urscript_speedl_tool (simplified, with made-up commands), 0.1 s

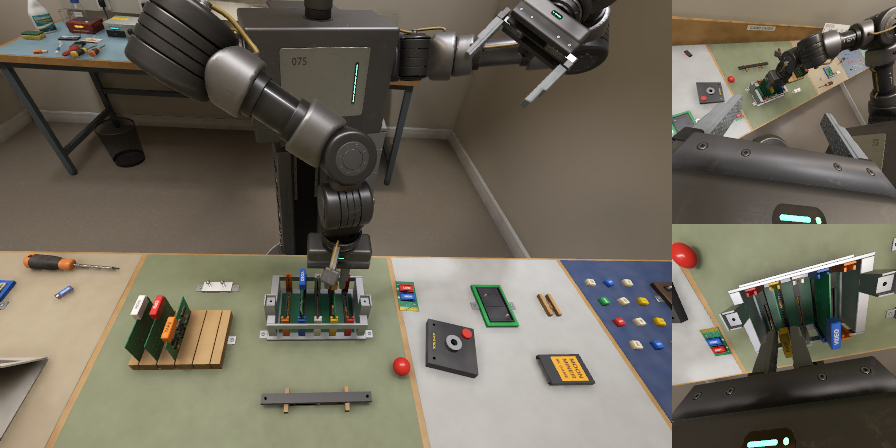R 36 524 357, 0 100 0, -100 0 -4, 19. L 278 167 525, -66 58 -47, -72 -33 60, 110. Base. Camera 639, 5 71 70, 100 -7 0

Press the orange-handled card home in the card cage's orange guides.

right: speedl(in_tool([0.018, 0.060, -0.101, 0.00, 0.00, 0.64]), a=5)
right: rq_move(212)
left: speedl(in_tool([0.000, 0.000, 0.000, 0.00, 0.00, 0.00]), a=5)
left: rq_move(0)
set_base([0.000, 0.000, 0.00])
